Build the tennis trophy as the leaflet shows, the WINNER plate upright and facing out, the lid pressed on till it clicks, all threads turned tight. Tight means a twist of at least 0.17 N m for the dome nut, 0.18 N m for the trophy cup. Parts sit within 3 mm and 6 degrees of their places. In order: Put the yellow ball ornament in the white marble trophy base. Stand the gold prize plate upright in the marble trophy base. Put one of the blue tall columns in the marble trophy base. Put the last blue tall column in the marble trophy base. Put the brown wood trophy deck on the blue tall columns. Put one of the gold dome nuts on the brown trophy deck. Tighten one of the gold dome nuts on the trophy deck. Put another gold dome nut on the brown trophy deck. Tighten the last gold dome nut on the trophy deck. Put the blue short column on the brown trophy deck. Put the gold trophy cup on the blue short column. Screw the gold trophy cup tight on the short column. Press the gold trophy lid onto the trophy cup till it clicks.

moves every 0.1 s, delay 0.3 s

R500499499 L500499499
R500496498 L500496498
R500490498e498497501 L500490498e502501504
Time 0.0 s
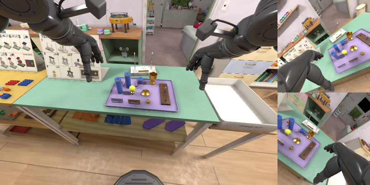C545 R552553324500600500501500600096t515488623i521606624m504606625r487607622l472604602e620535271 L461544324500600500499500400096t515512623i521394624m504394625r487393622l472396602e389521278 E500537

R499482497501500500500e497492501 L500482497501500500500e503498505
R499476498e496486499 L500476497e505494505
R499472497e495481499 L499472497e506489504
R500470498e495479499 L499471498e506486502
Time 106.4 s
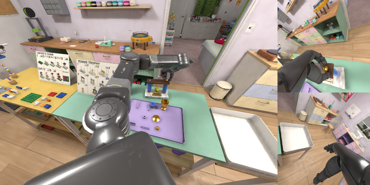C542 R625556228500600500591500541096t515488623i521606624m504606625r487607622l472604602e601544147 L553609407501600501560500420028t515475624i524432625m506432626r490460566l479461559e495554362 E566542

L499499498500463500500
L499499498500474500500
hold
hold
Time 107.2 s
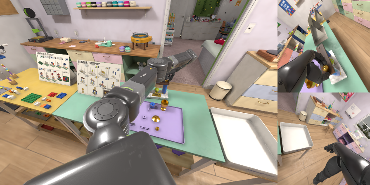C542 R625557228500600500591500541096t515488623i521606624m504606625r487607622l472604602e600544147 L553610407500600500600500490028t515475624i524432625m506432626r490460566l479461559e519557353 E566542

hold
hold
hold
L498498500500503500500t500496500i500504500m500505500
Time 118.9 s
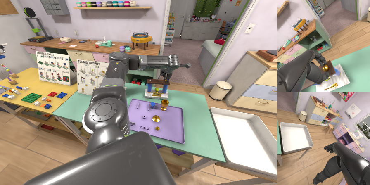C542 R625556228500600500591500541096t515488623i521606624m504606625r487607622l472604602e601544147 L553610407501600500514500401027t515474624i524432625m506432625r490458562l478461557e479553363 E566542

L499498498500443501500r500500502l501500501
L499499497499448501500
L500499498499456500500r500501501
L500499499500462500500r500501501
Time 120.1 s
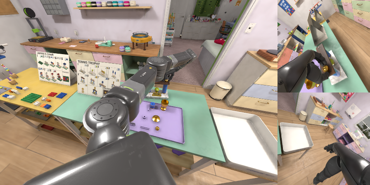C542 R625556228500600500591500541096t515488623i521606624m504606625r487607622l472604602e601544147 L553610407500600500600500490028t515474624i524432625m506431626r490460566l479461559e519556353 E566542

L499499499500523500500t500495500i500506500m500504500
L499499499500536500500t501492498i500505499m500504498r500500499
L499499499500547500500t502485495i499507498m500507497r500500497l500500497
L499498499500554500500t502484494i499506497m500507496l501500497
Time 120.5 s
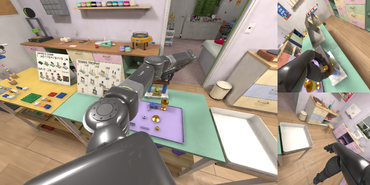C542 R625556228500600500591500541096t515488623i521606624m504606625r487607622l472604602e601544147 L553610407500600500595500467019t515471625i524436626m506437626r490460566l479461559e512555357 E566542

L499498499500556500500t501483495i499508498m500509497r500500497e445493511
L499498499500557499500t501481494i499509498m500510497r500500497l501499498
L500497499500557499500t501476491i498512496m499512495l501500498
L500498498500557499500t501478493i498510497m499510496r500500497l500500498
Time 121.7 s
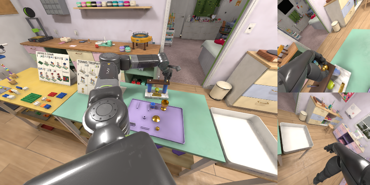C542 R625556228500600500591500541096t515488623i521606624m504606625r487607622l472604602e601544147 L553611406499600500425500434016t515468624i524437625m506437625r490459557l478459552e462554361 E566542

L499497499499541500500t501485496i498508498m500509497r500498499e517499504
L499497499499543500500t501484495
L500497499500546500500t500486495
L500498498500545500500t500487496m500508497
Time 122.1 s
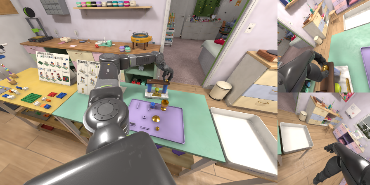C542 R625556228500600500591500541096t515488623i521606624m504606625r487607622l472604602e601544147 L553611406500600500402500481016t515468624i524437625m506437625r490458556l478458551e464554361 E566542

L500498498500542500500t500488496i499507497r499500500
L499498499500539500500t500489497i499506498m501507498
L499497498500530500500t500493498i499504498m501504498
L499497498500516500500t500492498i499505499m501505498
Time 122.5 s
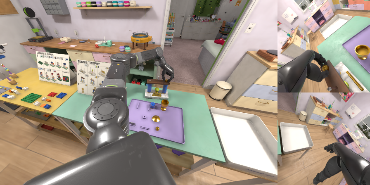C542 R625556228500600500591500541096t515488623i521606624m504606625r487607622l472604602e601544147 L553611407500600500408500539016t515468624i524437625m505437625r490457556l478458551e480556363 E566542

Lt500490497
Lt500488497i499505499m500506498
Li499506498
Lt500490497i499505498m500505498
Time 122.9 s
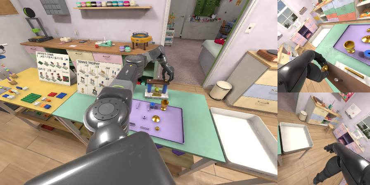C542 R625556228500600500591500541096t515488623i521606624m504606625r487607622l472604602e600544147 L552611407501600499422501562017t515469624i524437625m506437625r490457556l478458551e493557362 E566542

L499498498500497501500t500497499i500502499m500502499
L499498497500493501500t500501500i500499500m500499500
L499498497501486500500t500502500i500498500
L498498498501478500500t501502500i500497500m500498500
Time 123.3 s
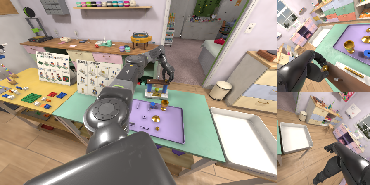C542 R625556228500600500591500541096t515488623i521606624m504606625r487607622l472604602e601544147 L553611407500600499421501562017t514469624i524437625m506437625r490457556l478458551e493557362 E566542

L498498498500465500500t501502500i500497500m500497500
L499498498500454500500t501503500i500496501m500496500r500501501l500501501
L500498498500451499500i500497500m500496499r500501502
L501498498501453499500m500498500r500502506l501502505
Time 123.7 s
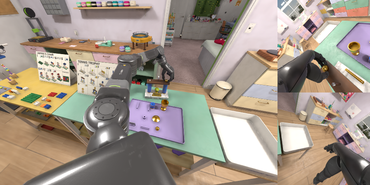C542 R625556228500600500591500541096t515488623i521606624m504606625r487607622l472604602e601544147 L553611406499600500407499537023t514472625i524435625m506434626r490457556l478458551e479556363 E566542

L501498498501456499500r500501504l501501503
L500499498501458499500m500501500r501503504l501501506
L500498498500459499500r501502503
L501498498500459500500r500501503l500501504
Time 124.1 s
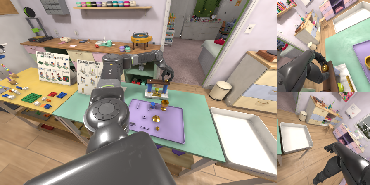C542 R625556228500600500591500541096t515488623i521606624m504606625r487607622l472604602e601544147 L553611406499600500403499475028t515474625i524432625m506431626r490459561l478460555e464555362 E566542

L501498499500456500500l500500502
L501499499500454500500r500500502e515498504
L501499500501450500500r500499502
L501498500501446500500
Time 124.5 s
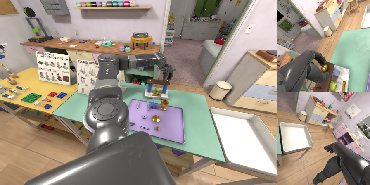C542 R625556228500600500591500541096t515488623i521606624m504606625r487607622l472604602e601544147 L553610406499600500431499428028t515475625i524432625m506432625r490461564l478461559e463554361 E566542

L501498499501442500500
L501499499500441500500e553498503
L501499499500440501500
L500498500500441501500
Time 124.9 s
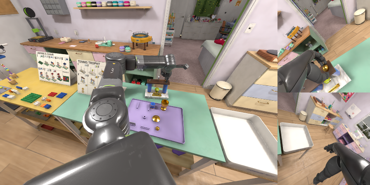C542 R625556228500600500591500541096t515488623i521606624m504606625r487607622l472604602e601544147 L553610406501600500494500400028t515475625i524432625m506432625r490460566l478461559e474554363 E566542

L500498499499440501500
L499499498499441501500
L499499497499448501500
L499499497500459501500e546503484
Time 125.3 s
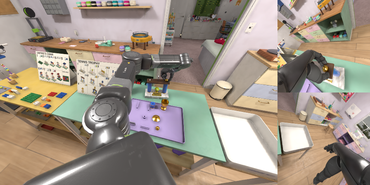C542 R625555228500600500591500541096t515488623i521606624m504606625r487607622l472604602e601544148 L553609407501600501568500426028t515475625i524432625m506432625r490460566l478461559e495554362 E566542

L499499498500468500500
L499499499500472500500
L499499499500477500500
hold
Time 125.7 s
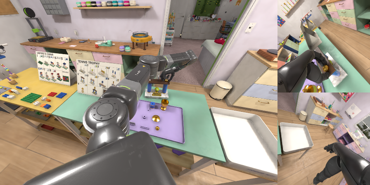C542 R625556228500600500591500541096t515488623i521606624m504606625r487607622l472604602e601544147 L553610407500600500597500477028t515475625i524432625m506432625r490460566l478461559e513556356 E566542

L499498499500496500500
hold
hold
L499499499501503500500t500497500i499502500m500502500
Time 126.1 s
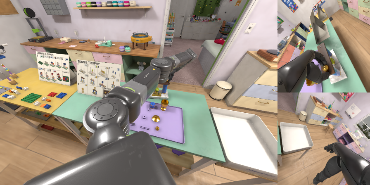C542 R625556228500600500591500541096t515488623i521606624m504606625r487607622l472604602e600544147 L553610407500600500600500498028t515475625i524432625m506432625r490460566l478461559e523557351 E566542

L500499499501507500500t500494500i499507500m500508500
L499499499500514500500i500511500m500510500
L499499498500522500500t500495500i500505500m500505500
L499499498500534500500t501493498m500503498
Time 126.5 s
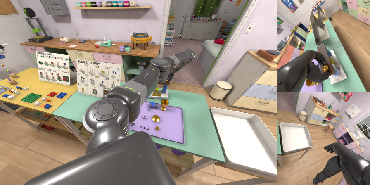C542 R625556228500600500591500541096t515488623i521606624m504606625r487607622l472604602e601544147 L553610407500600500600500494024t515472625i524434625m506434625r490460566l478461559e521557352 E566542

L500499498500543500500t502478492i498507497m499508495r500499498l501500498e454492518
L499498499500550500500t503465484i497515493m499515492r500500497
L499498498500555500500t503463482i497518492m499518491l501500497
L499498498500557500500t503464482i497519492m500519491r500500497
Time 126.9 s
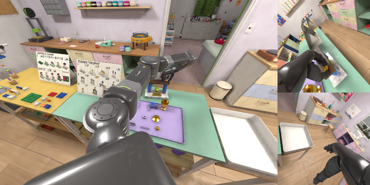C542 R625556228500600500591500541096t515488623i521606624m504606625r487607622l472604602e601544147 L553610407500600500589500454018t516469624i524437626m506437625r490460565l479461559e506556359 E566542

L498497498500559499500r500500497l501500498
L498497498499559499500l500500498
L499497498499559500500i497518493r500500497l500500498
L500497498500558500500
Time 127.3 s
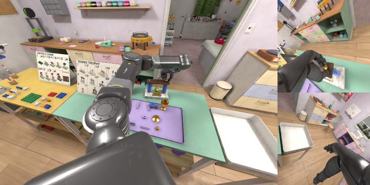C542 R625556228500600500591500541096t515488623i521606624m504606625r487607622l472604602e601544147 L553611406500600500534500406015t516468624i523438625m508437625r490460562l479461556e485554363 E566542

L500497498500556499500r500499497l500499498
L499497498500553499500
L499498498500548499500
L499498499499544499500t501465483r499499498l500499498
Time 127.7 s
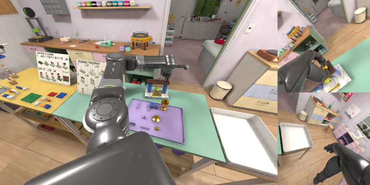C542 R625556228500600500591500541096t515488623i521606624m504606625r487607622l472604602e601544147 L553611406499600500450500414016t517467624i523437625m509437625r490459558l479460553e467554362 E566542

L499497499499542499500e498497501
L499497499499541499500
L499497499500541499500r500498499l500499499
L499497499500543500500
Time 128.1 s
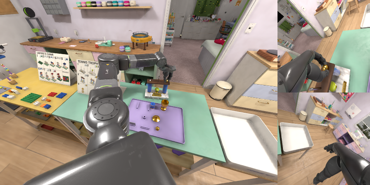C542 R625556228500600500591500541096t515488623i521606624m504606625r487607622l472604602e601544147 L553611406499600500413499451016t517467624i523437625m508437625r490459557l478459552e462554361 E566542

L500497499500545500500
L499497499499543500500
L499497498499532499500t495465483
L498497498499521499500
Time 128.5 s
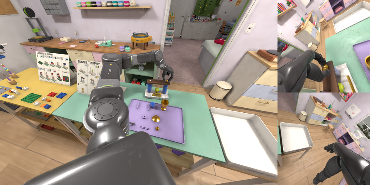C542 R625556228500600500591500541096t515488623i521606624m504606625r487607622l472604602e601544147 L553611406499600501400499505016t521468624i523436625m508438625r490457556l478458551e469555362 E566542

L499498498500490500500
Lt491465483i499521492m497516492
hold
L499498500500499501500
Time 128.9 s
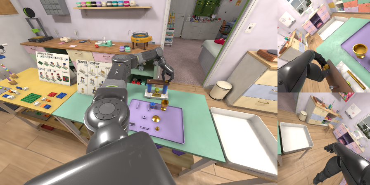C542 R625556228500600500591500541096t515488623i521606624m504606625r487607622l472604602e600544147 L552611406500600500404500530015t522468624i522436625m508440625r490457556l478458551e475556363 E566542

L500498501
Lt499469485i496516494
Lt498484495i498507498m501508497
L500497501t501500500i500499500m501500500
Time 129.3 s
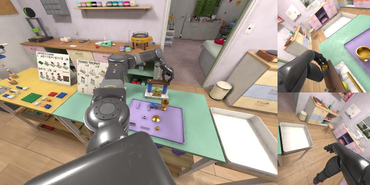C542 R625556228500600500591500541096t515488623i521606624m504606625r487607622l472604602e601544147 L553611406500600501402500520013t517467624i526438625m504439625r490457556l478458551e472556363 E566542

Lt500501500i500499500m500499500
L500496501t499501500i500498500m499498500
L501496500t499501500i499499500m499498500
L501496500t499502500i499499500m500497500
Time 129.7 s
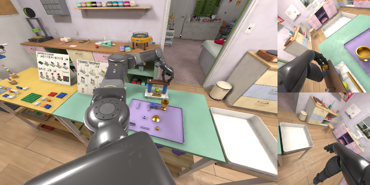C542 R625556228500600500591500541096t515488623i521606624m504606625r487607622l472604602e601544147 L553611406500600501402500520018t518469624i527435626m505437626r490457556l478458551e473556363 E566542

Lt499509500i498494500m501493500r500501502l500501501
Lt498509500i498493500r500502506l501502505
Lt498506500i497494499m501495500r500502504l500502504
Li498500500m501498500r500501507l501502506
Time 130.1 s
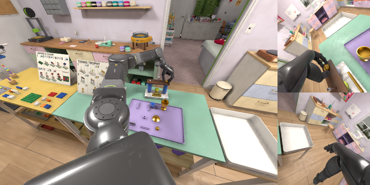C542 R625556228500600500591500541096t515488623i521606624m504606625r487607622l472604602e601544147 L553610406500600501402500520024t517472624i526432626m505434626r490457556l478458551e473556363 E566542

Li499502500r500501505
Ll501501504
Lr500500502
L500498498r500500501
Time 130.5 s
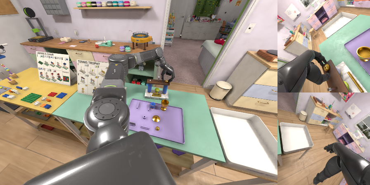C542 R625556228500600500591500541096t515488623i521606624m504606625r487607622l472604602e601544147 L553610406500600501402500520034t515478624i524428626m506429626r490459564l479461557e473556363 E566542

Lr500500501
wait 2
L500499498500497500500t500497500i500503500m500502500
L500499498500493500500t500494499i500503499m500503499
L500500497500486501500t500498500i500502500m500502500
L500500497500479501500t500495499i500503499m500503499
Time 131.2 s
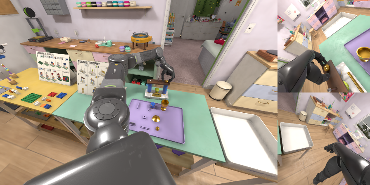C542 R625556228500600500591500541096t515488623i521606624m504606625r487607622l472604602e601544147 L553610406500600500402500519033t515477624i524429626m506429625r490460566l479461559e473556363 E566542

L500499497500470500500t501489497i499506499m500506498r500500497l500499498
L500498498500464500500t500501500i500500501m501500500r500500501l500500501
L500498498500460500500t500503501i500498501m500498501r500500501l500500501
L501498498500459500500t501505502i501497501
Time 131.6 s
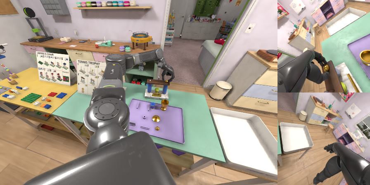C542 R625556228500600500591500541096t515488623i521606624m504606625r487607622l472604602e601544147 L553610406498600500400498492023t515472623i523434625m506434624r490460566l479461559e467555362 E566542

L501499498500458500500
L501499499500462499500
L501498499501475499500t500499500
L500498500501489500500
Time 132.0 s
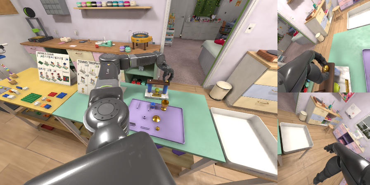C542 R625556228500600500591500541096t515488623i521606624m504606625r487607622l472604602e601544147 L553610405498600499415498448028t515475625i524432626m506432625r490460566l479461560e462554361 E566542

L500498499
hold
Lt500498500i500502500m500501500
L500499498t500493500i500507500m500506500
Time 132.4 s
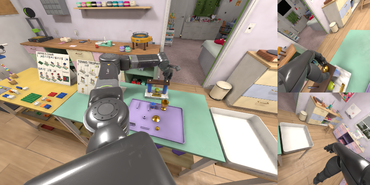C542 R625556228500600500591500541096t515488623i521606624m504606625r487607622l472604602e601544147 L553610406499600499433499425028t515475625i524432626m506432625r490460566l479461560e463554361 E566542

L500499498500501499500m500511500
L499499498500502499500t500499500i500507500m500505500
L499499498t500500499i500506500m500502500
L500499498500502500500t501481494i498508497m500507496r500500498l500500498
L500499498500502500500t503467488i497514494m499514493r500500497l501500497
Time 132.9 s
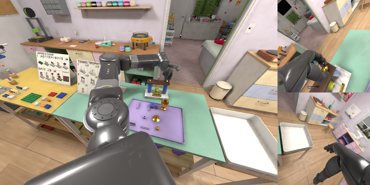C542 R625556228500600500591500541096t515488623i521606624m504606625r487607622l472604602e601544147 L553610405500600499433499426020t515472625i524438626m506438626r490460566l479461560e463554361 E566542

L500499498500503500500t505459481i496518491m499518490
L500498499501505500500t504468487i497515494m499514493r500500497l501499497
L500498499501510500500t504471489i498514495m500513494r500500497
L500498500500515500500i498515495l501500498
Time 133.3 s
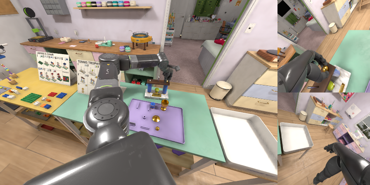C542 R625556228500600500591500541096t515488623i521606624m504606625r487607622l472604602e601544147 L553611405500600499431499428016t515470624i524439626m506439625r490460564l479461558e462554361 E566542

L500498500500517499500t503470488i498516494r500500497l500500498
L500498499500518499500
L500497499500519500500t501468486m500513493r500500497l500500498
L501497499500519500500t500467485i496517493m500515493r500499497l500499498e503497502
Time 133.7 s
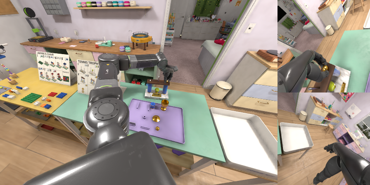C542 R625556228500600500591500541096t515488623i521606624m504606625r487607622l472604602e601544147 L553611405499600499421499439016t516469625i525439626m505439625r490460561l479460555e462554361 E566542

L501497498500519500500
L501497498501519499500t497468486m500514494
L501497498500520500500t495469486m501513493r499499499l500499499
L501497497500520500500t493470487m501511494
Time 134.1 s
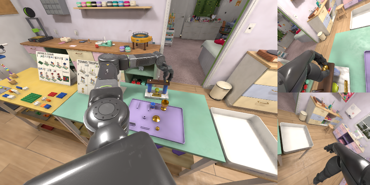C542 R625556228500600500591500541096t515488623i521606624m504606625r487607622l472604602e601544147 L553611405500600499408499460014t520468624i526439625m505440624r490459558l479460553e462554361 E566542

L501497497500515500500
L501497497500508500500t490472488i495517494m500510495r500499499l500499499
Lt489472488m501509495
Lt488473488i496516493r500499499
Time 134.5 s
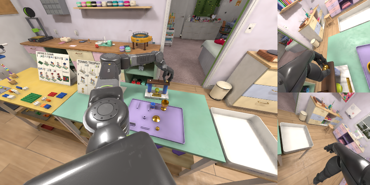C542 R626556228500600500591500541096t515488623i521606624m504606625r487607622l472604602e601544147 L553611405500600500401500484013t523468624i526439626m505442624r490458557l478459551e465554361 E566542

Lt487473488i497517493
Lt492481493i498512496m500506497
L500496497t497494498i499503499m500502499
Lt501500500i499499500m500499500
L500495498t500501500i499498500m500498500
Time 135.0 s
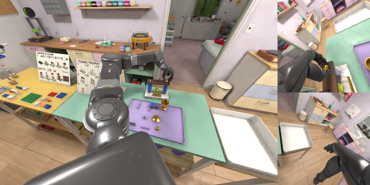C542 R626556228500600500591500541096t515488623i521606624m504606625r487607622l472604602e601544147 L553611405500600500401500487013t523468624i525438626m505442624r490457556l478458551e465554361 E566542

Lt500501500i499498500m500498500
L500496498t499501499i500497500m500498499
L499497499t498504500i500494500m500494500r500501502l500501501
Lt494508500i500493500m501489501r500501504l501502505
Lt493506500m501491501r500503505l500502503
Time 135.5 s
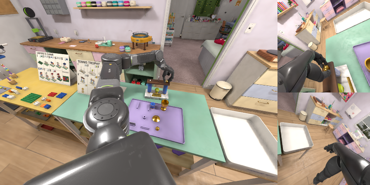C542 R625556228500600500591500541096t515488623i521606624m504606625r487607622l472604602e601544147 L553610405500600500401500488019t523471625i524436626m505439625r490457556l478458551e465554362 E566542

Li499498500m501496501r500501506l501502505
Lt497500500l500500503
Lm501500500r500500504l500500503
L500492498500501500500t499504500i500496500m500495500l500500502
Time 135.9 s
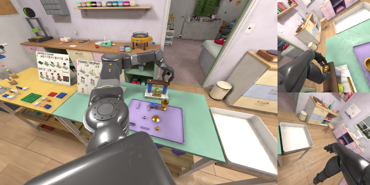C542 R625556228500600500591500541096t515488623i521606624m504606625r487607622l472604602e601544147 L553609405500600500401500488034t518478624i524429626m506429625r490460560l478460554e465554362 E566542

L500483498500503500500m500495500r500500502
L497478488500509500500m500496500r500500502l501500501
L492481473500518500500l501500501
L487493459500526500500
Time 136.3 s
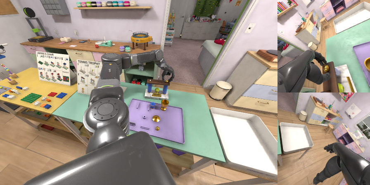C542 R625556228500600500591500541096t515488623i521606624m504606625r487607622l472604602e601544147 L553608405500600500401500489037t516479624i523427626m506427625r490460565l478460558e465554362 E566542

L484508452500529500500
L483519448500530500500l500500501
L483523447500531500500
L483523446499531500500
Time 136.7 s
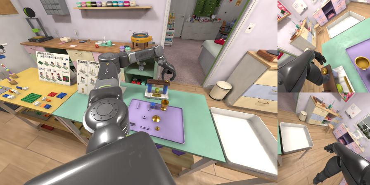C542 R625556228500600500591500541096t515488623i521606624m504606625r487607622l472604602e601544147 L550603395500600500401500514042t515482624i524425626m506425625r490460566l479461559e460554361 E566542

L484523447499530501500
L484523446499530501500
L483523446499531500500
L483523447499530500500
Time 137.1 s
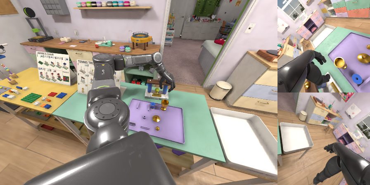C542 R625556228500600500591500541096t515488623i521606624m504606625r487607622l472604602e601544147 L544612375500600501415500552042t515482624i524425626m506425625r490460566l479461560e455554359 E566542

L483523447500530500500
L484523447500530500500
L484523448500530500500
L485523449499529501500
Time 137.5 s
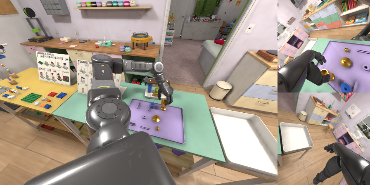C542 R625556228500600500591500541096t515488623i521606624m504606625r487607622l472604602e601544147 L537621354500600500443499582042t515482624i524425626m506425625r490460566l479461560e454555359 E566542

L485524452499528501500e518504506
L488523461499524500500e520504505
L492520474500517500500e517504504
L496513486500509500500e511505502
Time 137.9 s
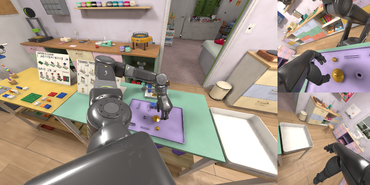C542 R625556228500600500591500541096t515488623i521606624m504606625r487607622l472604602e601544148 L530632332499600500484500599042t515482624i524425626m506425625r490460566l479461560e459557360 E566542

L498506494e504505500
Le500501500
hold
hold
